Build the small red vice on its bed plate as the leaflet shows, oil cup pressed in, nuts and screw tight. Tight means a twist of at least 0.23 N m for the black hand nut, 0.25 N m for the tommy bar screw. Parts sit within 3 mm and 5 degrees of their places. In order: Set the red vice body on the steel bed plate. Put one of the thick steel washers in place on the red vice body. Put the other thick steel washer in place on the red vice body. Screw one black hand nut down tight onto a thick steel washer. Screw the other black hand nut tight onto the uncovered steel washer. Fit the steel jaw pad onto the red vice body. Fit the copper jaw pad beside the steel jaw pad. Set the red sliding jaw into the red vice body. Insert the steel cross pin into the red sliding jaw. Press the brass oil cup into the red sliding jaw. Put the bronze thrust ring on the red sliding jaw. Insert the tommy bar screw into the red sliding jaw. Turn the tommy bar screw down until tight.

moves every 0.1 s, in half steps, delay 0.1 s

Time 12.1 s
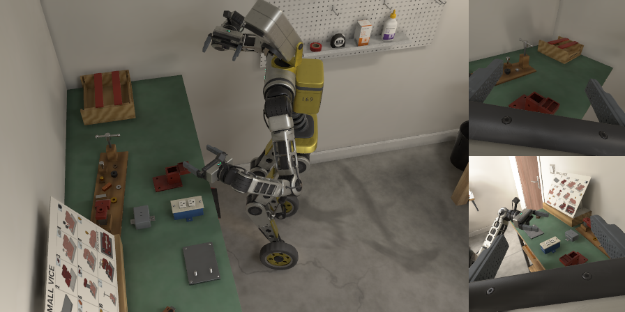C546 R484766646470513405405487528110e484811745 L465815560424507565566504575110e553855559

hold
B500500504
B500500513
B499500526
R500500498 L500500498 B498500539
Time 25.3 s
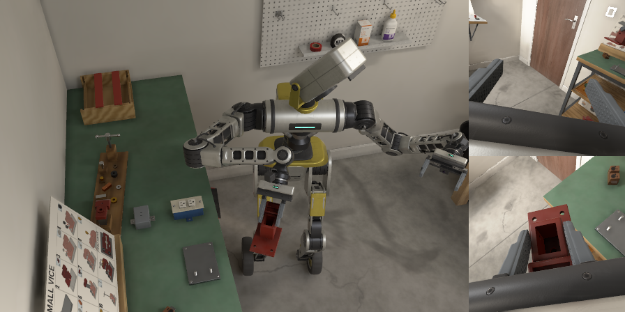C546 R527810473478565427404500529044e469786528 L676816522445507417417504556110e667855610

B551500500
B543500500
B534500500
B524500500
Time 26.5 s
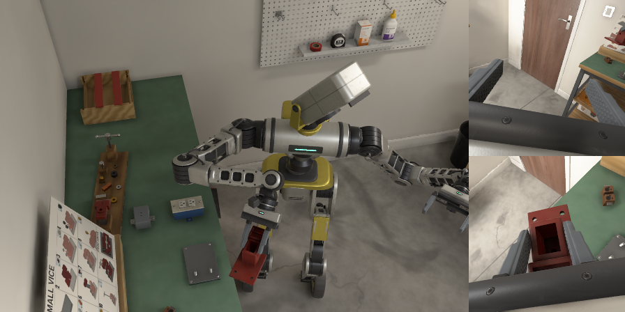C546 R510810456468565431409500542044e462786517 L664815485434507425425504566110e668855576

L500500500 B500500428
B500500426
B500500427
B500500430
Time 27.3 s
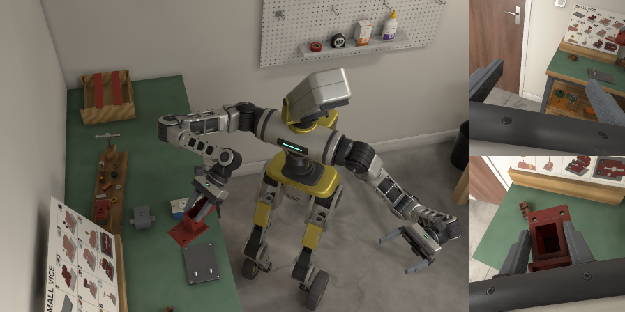C546 R464810489443565449433500574044e444787564 L617815453410507458458504591110e657855534

B500500479
L505500503
R504492499
L504500501
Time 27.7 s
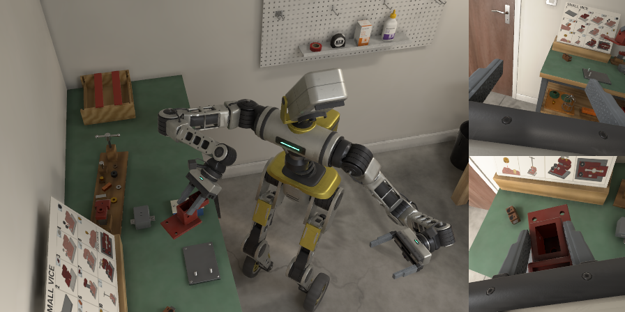C546 R460810494441565452437500578044e444787572 L611815451408507463463504593110e653855528

hold
hold
R504494503500498502500
R505500503500490502500
R505508503498480500500
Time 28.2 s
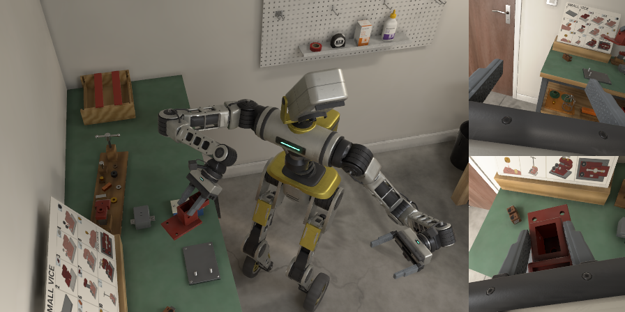C546 R460810494441564451436500577044e443787573 L611815451408507462463504593110e653855528

R505518505498472500500
R507528506500466502500
R509534504500464502500
R509534504500464500500
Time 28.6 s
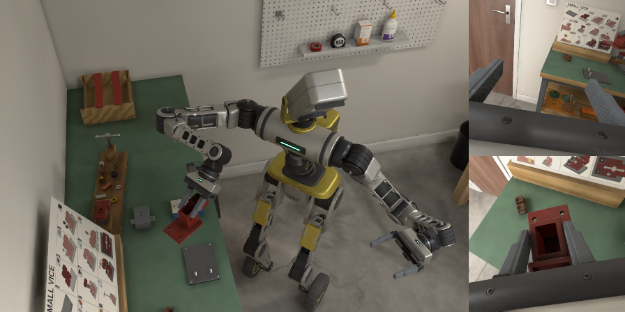C546 R461816494452564440422500563044e440791580 L611815451408507463463504593110e653855528

R507536506500464500500
R507536507500466502500
R509538508500466502500
R511536506500464502500
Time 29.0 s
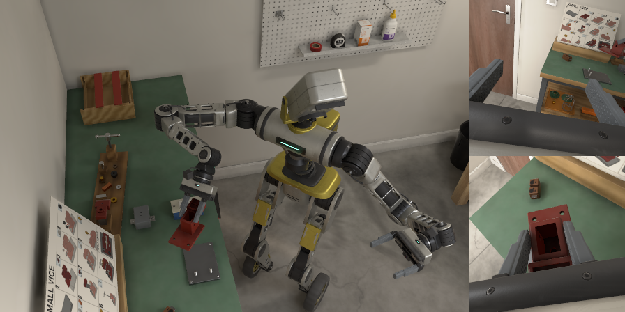C546 R462827495472564429407500537044e437799594 L611815451408507463463504593110e653855528

R511538508500464502500
R508538510500464500500e499508545
R508540510500464500500e501506537 Le500500498
R509536508498466502500e502506531
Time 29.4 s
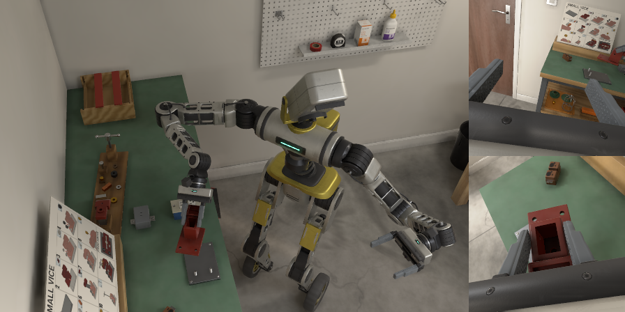C546 R464836496490565424401500513044e436802602 L611816451408507463463504593110e653856528

R511538508498466500500
R508538510500466500500
R506530509500472500500
R505520507498480502500
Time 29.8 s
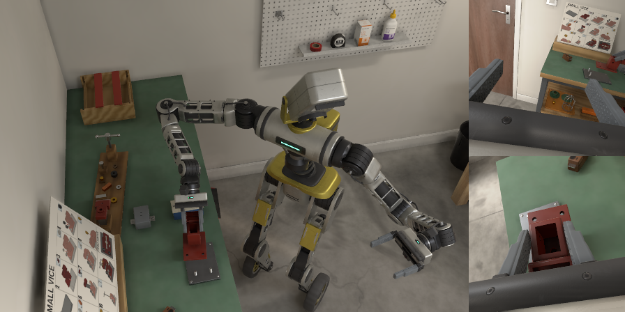C546 R465846497511565424401500486044e437804607 L611815451408507463463504593110e653855528

R503506505
hold
hold
hold
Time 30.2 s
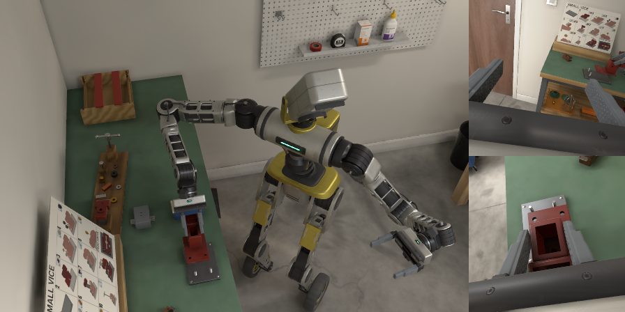C546 R466850498517564425403500478044e437805608 L611815451408507463463504593110e653855528

hold
hold
R504492501
hold
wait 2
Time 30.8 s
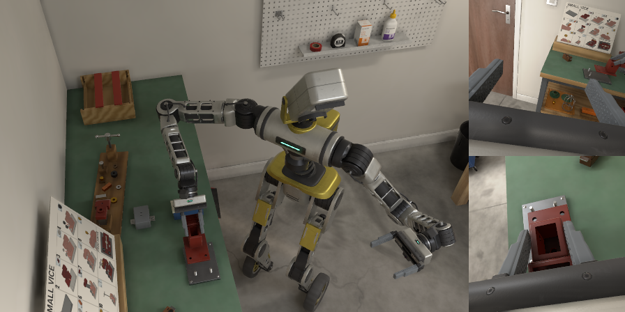C546 R466850497517564425403500477044e437805607 L611815451408507463463504593110e653855528

R512494480498500498500
R522496460
R524500454498498498500
R517502467
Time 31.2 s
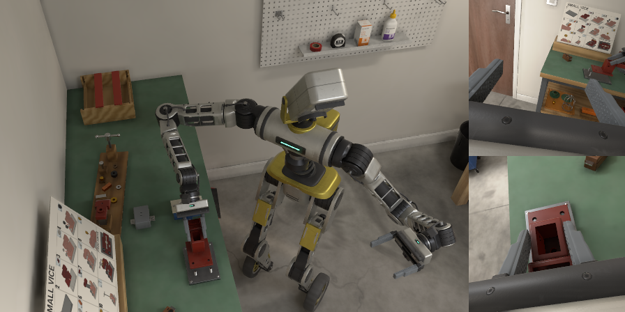C546 R469851491518564425403501477044e437806602 L611815451408507462463504593110e653855528

R509500484
R505498497
R502498502
R502500502
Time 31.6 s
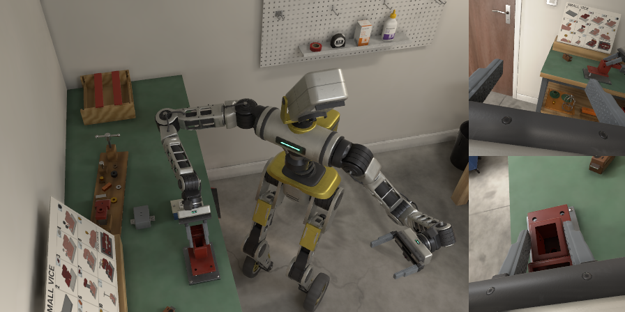C546 R471853488518564425403501477044e437807596 L611815451408507463463504593110e653855528

R500500502
R500502502
R499502504
R502500502
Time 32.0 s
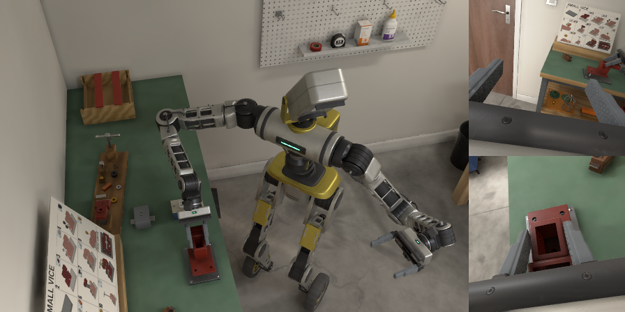C546 R471855488518564425403501477044e437808596 L611815451408507463463504593110e653855528

hold
hold
hold
hold
R502502502
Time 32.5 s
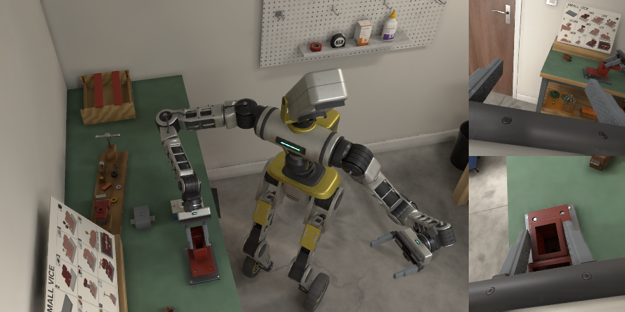C546 R471855488518564425403501477044e437808596 L611815451408507463463504593110e653855528

R502514502
R502518502e500502498
R502508502
R502498502
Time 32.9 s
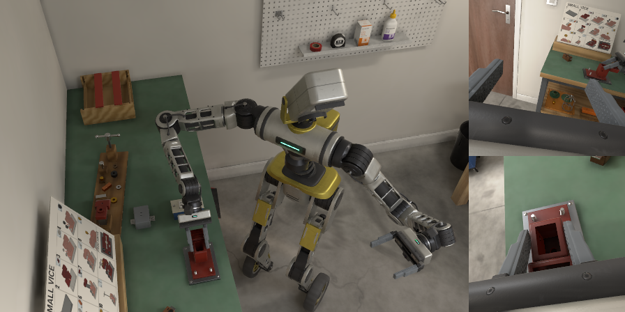C546 R471859488518564425403501477044e437809596 L611815451408507463463504593110e653855528

hold
hold
R502500502500500500514
hold
hold
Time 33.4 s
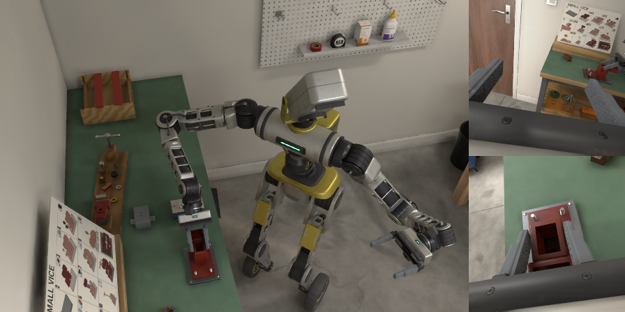C546 R471859487518564425403500477052e437809595 L611815451408507463463504593110e653855528

hold
R500502502
R497476504500502498500
R490452508500504498500
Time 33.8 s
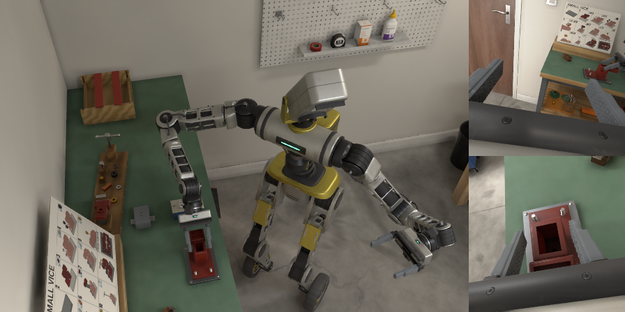C546 R471859488518564425403501477058e437809596 L611815451408507463463504593110e653855528

R470452527502514500500
R448464547502524500500
R430478561502532498500
R423490570502536498500
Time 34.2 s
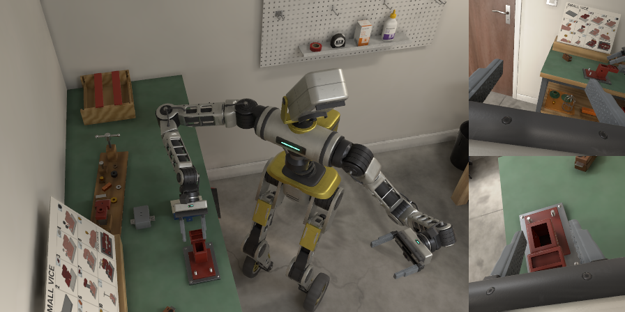C546 R464849493511564424401501487058e437806604 L611815451408507463463504593110e653855528

R420500572502536498500
R420506572502536498500
R420510572502536498500 L500500500
R420512574504536499500
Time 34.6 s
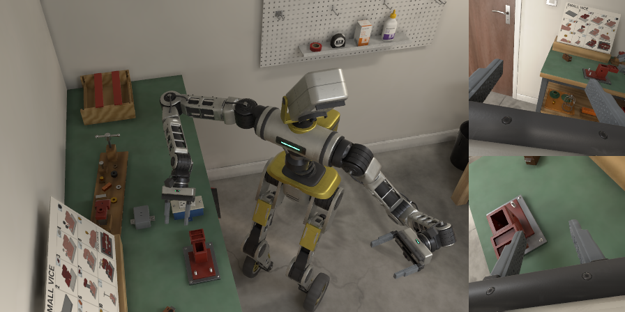C546 R445849511488566425402503518058e440804625 L611815451408507463463504593110e653855528

R420512574504538499500
R422514574502538500500
R422516574502536500500
R419518576502536498500
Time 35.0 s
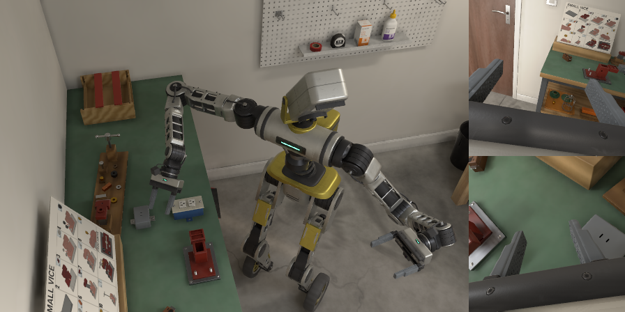C546 R429851525471567432409503542058e444802634 L611815451408507463463504593110e653855528

R419520576502538498500
R421522576504538499500
R423524576504538499500
R421524578502538498500e514502519 Le500500500
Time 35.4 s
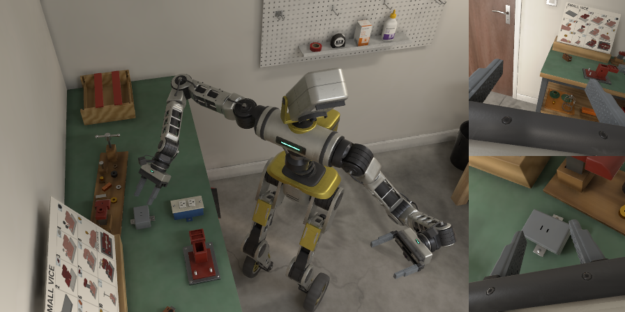C546 R410856544452569446427502568058e449799643 L611815451408507463463504593110e653855528

R421526578502536500500
R423526576502536500500
R427532577504536499500
R428532573504534499500
